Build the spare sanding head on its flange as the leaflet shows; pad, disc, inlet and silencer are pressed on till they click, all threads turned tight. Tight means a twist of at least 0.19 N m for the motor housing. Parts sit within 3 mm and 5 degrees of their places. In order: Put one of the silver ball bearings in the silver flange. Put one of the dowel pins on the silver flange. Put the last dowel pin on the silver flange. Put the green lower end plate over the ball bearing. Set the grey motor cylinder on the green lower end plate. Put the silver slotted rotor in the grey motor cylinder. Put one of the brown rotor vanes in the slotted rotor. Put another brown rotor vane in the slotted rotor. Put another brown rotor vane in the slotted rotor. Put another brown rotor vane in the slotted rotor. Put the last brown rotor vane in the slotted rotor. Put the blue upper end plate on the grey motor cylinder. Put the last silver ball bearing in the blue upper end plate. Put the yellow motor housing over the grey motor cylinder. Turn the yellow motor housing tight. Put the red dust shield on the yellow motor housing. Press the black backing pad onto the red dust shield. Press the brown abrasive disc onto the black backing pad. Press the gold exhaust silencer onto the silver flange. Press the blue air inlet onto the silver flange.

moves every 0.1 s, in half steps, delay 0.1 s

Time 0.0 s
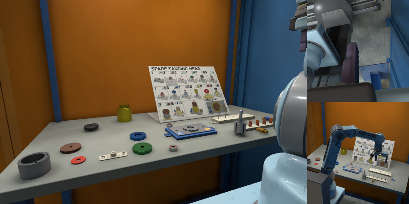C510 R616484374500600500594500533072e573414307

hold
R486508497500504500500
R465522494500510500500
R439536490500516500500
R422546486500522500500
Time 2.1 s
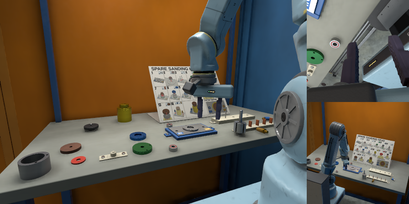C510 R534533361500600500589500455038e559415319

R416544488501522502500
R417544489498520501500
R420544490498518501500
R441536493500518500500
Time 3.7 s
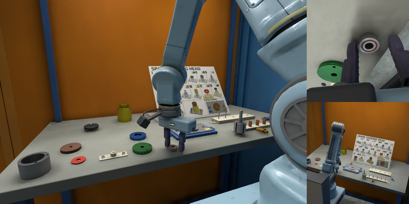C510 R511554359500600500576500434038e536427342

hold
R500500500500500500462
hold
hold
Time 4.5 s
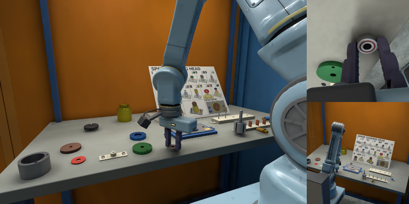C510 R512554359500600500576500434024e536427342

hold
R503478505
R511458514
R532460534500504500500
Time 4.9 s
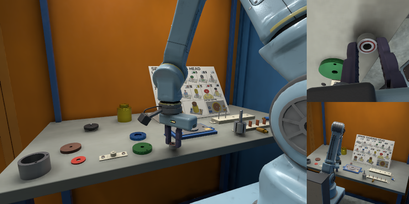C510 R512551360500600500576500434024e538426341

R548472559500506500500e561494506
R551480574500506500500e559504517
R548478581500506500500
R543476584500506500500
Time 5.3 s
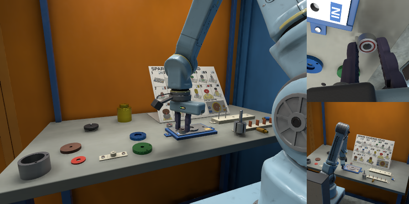C510 R522545373500600500573500431024e550424341

R543478584500506500500
R540494577502506499500
R537512569
R522526541500502500500
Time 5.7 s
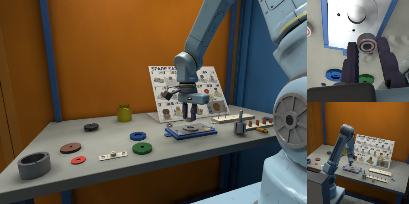C510 R531542391500600500570500428024e558427346

R510532515
R502522503
R500508500
hold
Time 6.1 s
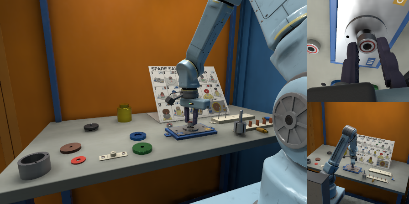C510 R533547395500600500569500428024e560432352

hold
R500502500
R498506501
R497508499
R497508499
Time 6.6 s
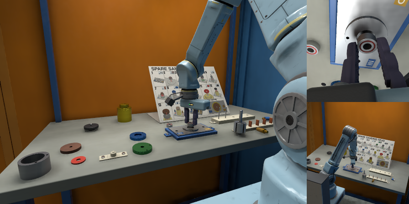C510 R533548395500600500569500428024e559432352

R499510498
R500510500
R500508500
R500508500
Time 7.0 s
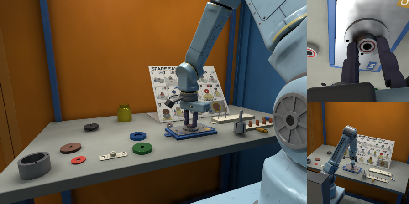C510 R533550395500600500569500428024e559433354

R500506500500500500511
hold
hold
hold
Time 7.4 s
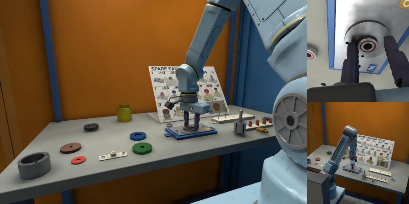C510 R533551395500600500569500428035e558433354

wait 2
R500500500
R498494501
R501474502
R509454506e523480473
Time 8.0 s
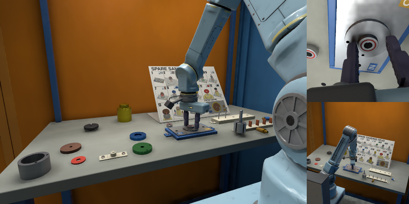C510 R533550395500600500569500428035e558433354

R534452519501498502500e537484476
R559464533500496500481e542492484
R577476545500496500500
R584488553500494500500
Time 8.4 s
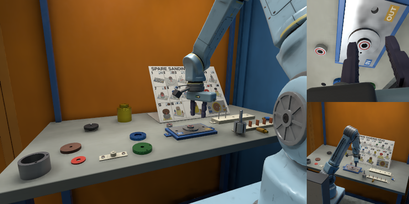C510 R542540400500600500571500429030e565430349

R584490556500494500500
R582484557500496500500
R583480558500496500500
R577482557500494500500
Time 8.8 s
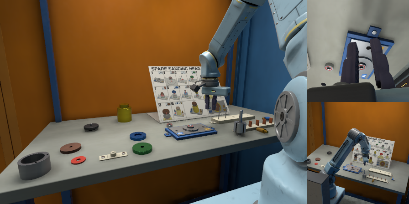C510 R560537413499600500573501432016e575433351

R558488546e533522514
R541494533502498499500e525518513
R521500517
hold
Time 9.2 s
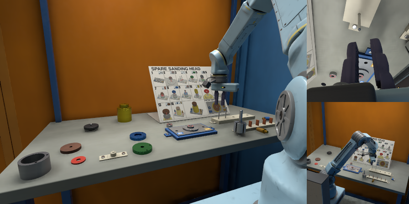C510 R572535422499600500575501434016e583438354

hold
hold
R507514507
R511528514499500498500
R509532511
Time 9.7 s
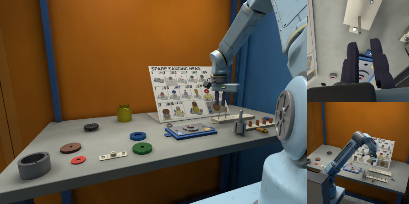C510 R573536423500600501575501434016e583439356

R501528502
R503516498
R503506498
hold
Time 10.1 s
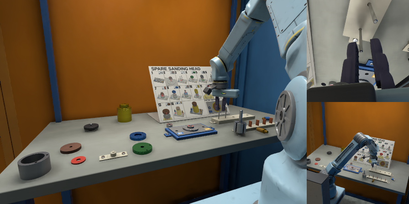C510 R574542424500600500575500434016e584442359

hold
R500500500500500500484
hold
hold
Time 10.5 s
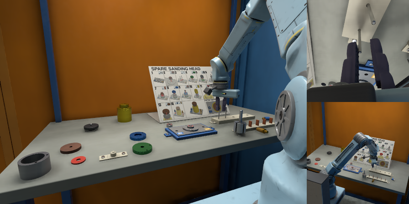C510 R574542424500600500575500434015e584442359

hold
hold
hold
hold
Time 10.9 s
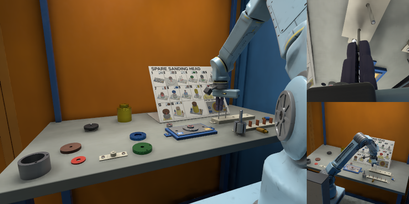C510 R574542424500600500575500434002e584442359

hold
R500476500
R499452498
R487440487
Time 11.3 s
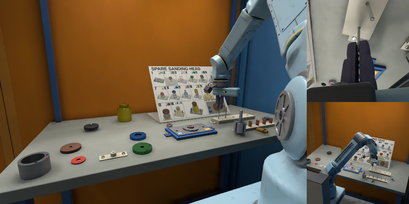C510 R574538424500600500575500434002e584441358

R470444476
R450466459500502500500
R434490445502504499500e470466465
R426500441502506499500
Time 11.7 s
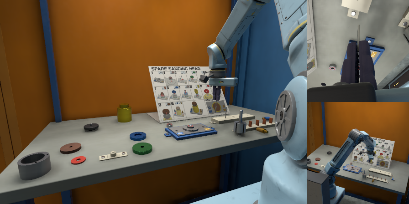C510 R566529417501600501575500433002e579433350

R423498440502506499500
R420494442502504499500
R420490447500504500500
R420490450500506500500
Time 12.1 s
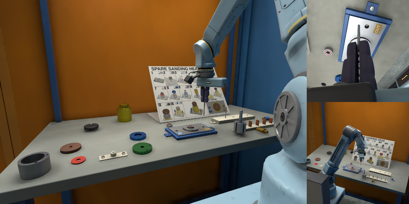C510 R549528404502600502572500431002e570427343

R419496448
R427512454500504500500
R437526462502504499500e473500506
R461534477
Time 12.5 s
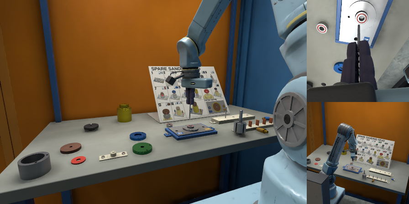C510 R532529393503600503569500428002e560423338

R487534492
R497524499
hold
hold
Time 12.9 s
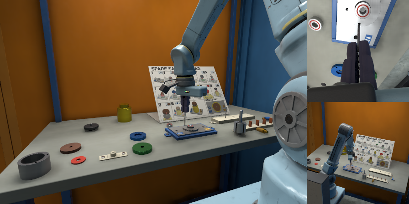C510 R529535391503600503569500428002e558425342

hold
R500500500
R502504499
R502508499
R500510500
